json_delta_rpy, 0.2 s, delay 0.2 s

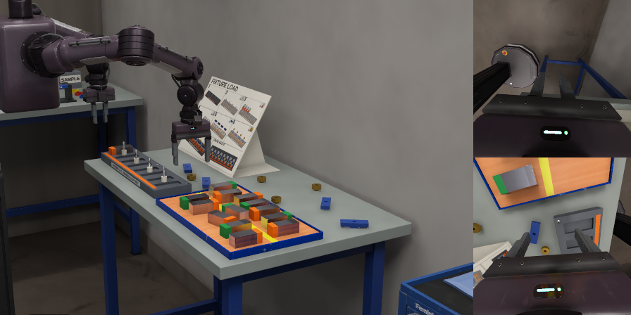R 466 -326 87, 0 0 -100, -99 12 0, 91. L 395 319 88, 0 0 -100, 100 0 0, 29. Base. Camera -495 -2339 744, 47 84 -28, 87 -49 0

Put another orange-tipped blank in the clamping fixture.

{"right": {"position": {"x": 8.9, "y": -52.3, "z": -2.0}, "rotation": {"roll": -0.1, "pitch": 0.4, "yaw": -0.7}}}
